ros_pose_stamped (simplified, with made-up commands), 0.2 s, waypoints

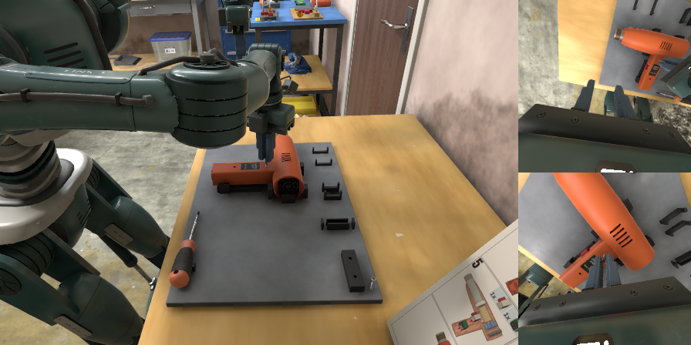R 424 68 93, -2 2 -100, 88 -47 -2, 8. L 374 256 253, 0 0 -100, -2 -100 0, 36. Base. Camera 419 -579 497, -2 82 -57, 100 -1 -4
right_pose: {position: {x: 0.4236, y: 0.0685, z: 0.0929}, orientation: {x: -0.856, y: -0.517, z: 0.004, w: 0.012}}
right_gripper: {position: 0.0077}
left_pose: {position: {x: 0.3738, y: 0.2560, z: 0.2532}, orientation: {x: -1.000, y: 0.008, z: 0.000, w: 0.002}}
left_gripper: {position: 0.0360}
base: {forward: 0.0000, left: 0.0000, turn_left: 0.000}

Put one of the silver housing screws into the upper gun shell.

right_pose: {position: {x: 0.4236, y: 0.0685, z: 0.0789}, orientation: {x: -0.856, y: -0.517, z: 0.007, w: 0.010}}
right_gripper: {position: 0.0050}
left_pose: {position: {x: 0.3738, y: 0.2568, z: 0.2533}, orientation: {x: -1.000, y: 0.004, z: -0.003, w: 0.001}}
base: {forward: -0.0005, left: -0.0002, turn_left: 0.000}
